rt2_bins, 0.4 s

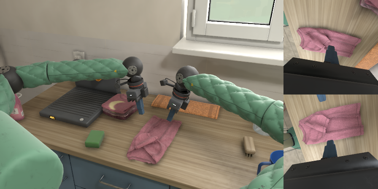R 780 -86 132, 0 30 -95, 100 0 0, 0. L 784 49 131, 0 -17 -98, 100 -3 0, 0. Camera -113 -372 744, 80 37 -47, 41 -91 -2

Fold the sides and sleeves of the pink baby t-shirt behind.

0 130 132 128 128 128 128 255 130 130 128 128 128 132 246
